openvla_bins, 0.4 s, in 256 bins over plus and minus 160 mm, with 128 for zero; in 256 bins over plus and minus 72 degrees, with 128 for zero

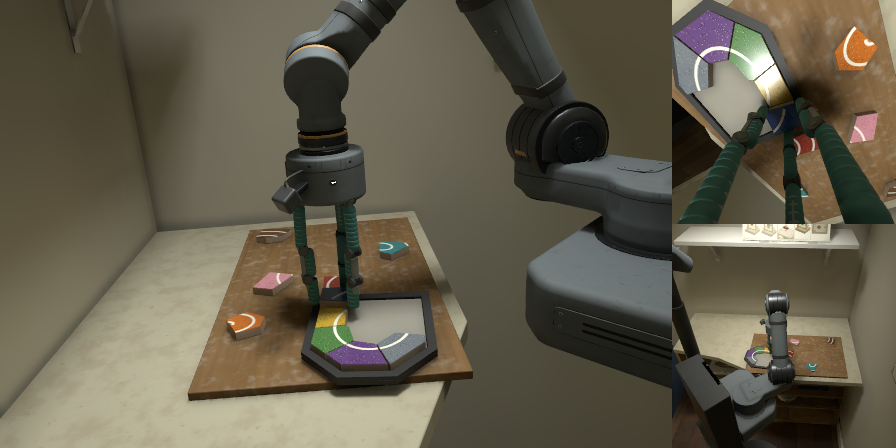R 2 93 785, 9 94 32, -98 14 -14, 50. Base. Camera 1243, -8 -94 -33

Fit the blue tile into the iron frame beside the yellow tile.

129 134 130 128 128 128 88 128 128 128
